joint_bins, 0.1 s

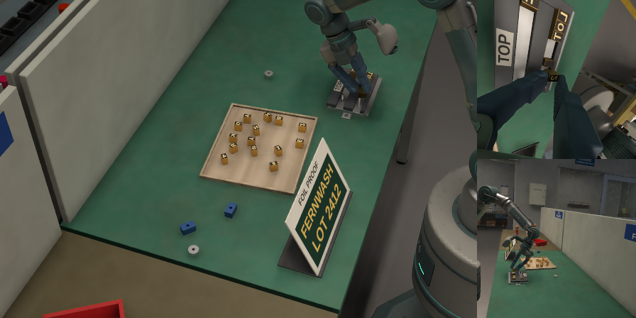R joints 49 31 100 -13 76 -112, 285 -374 64, -45 17 -88, -82 30 48, 16. Torso joints 39. Base. Camera 547 1064 1225, 3 -71 -70, -100 -2 -3

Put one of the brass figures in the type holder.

128 129 129 128 126 128 27 128 128 128 128
